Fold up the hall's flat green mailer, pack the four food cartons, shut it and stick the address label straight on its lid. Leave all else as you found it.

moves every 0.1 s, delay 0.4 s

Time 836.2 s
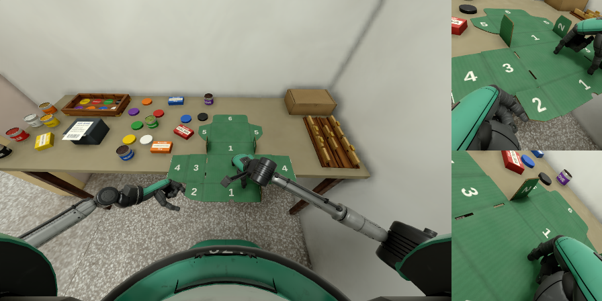C553 R517637325500600503464497593065t514491623i515598626m506544575r490540566l479539560e599590256 L465633297564569466469482406027t515484625i514426625m506456574r490460567l479461559e387568222 E500549

L530496500505511511500
Ri501499501 L529503500507511512500
Ri501498501 L526509500508511512500
Ri501497501 L522513501508510512500
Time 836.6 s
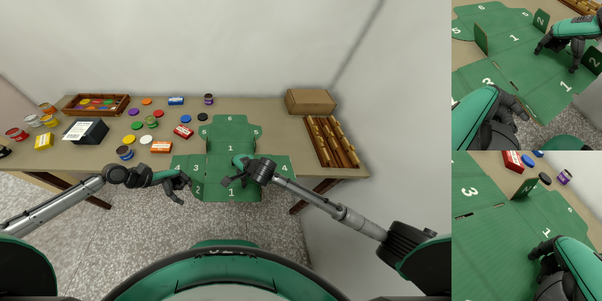C553 R516637325500600503464497593065t515491623i516599625m506544575r490540566l479539560e599590256 L473626298549574455459474413029t515484625i515423625m506456575r490460567l479461559e389573233 E500549

Ri501497501 L518517501507509511500i500500499
Ri501496501 L513517500506507509500
L506510500503504505500i499500500
Ri501496501
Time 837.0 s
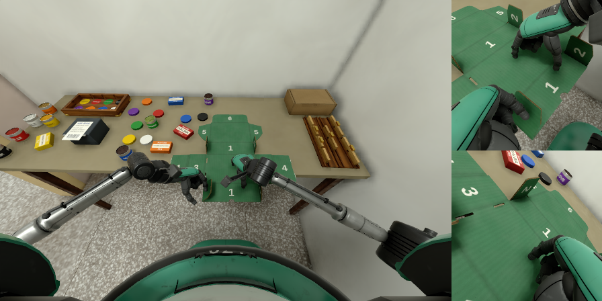C553 R516637325500600503464497593065t517491623i516599625m506544575r490540566l479539560e599590256 L484629298528586456450474417030t515484625i516422625m506456575r490460567l479461559e398582241 E500549

Ri501495501 L500500501
hold
Ri501494501
hold
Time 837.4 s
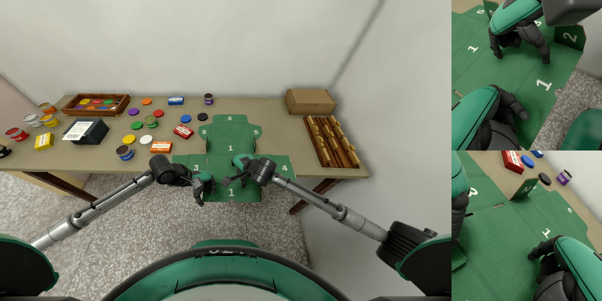C553 R516637325499600503464497593065t517491623i516598625m506544575r490540566l479539560e599590255 L488634298514591460446474420029t515484625i515423625m506456575r490460567l479461559e402585244 E500549

hold
Ri500493502
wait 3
Ri501494501
Ri501495501
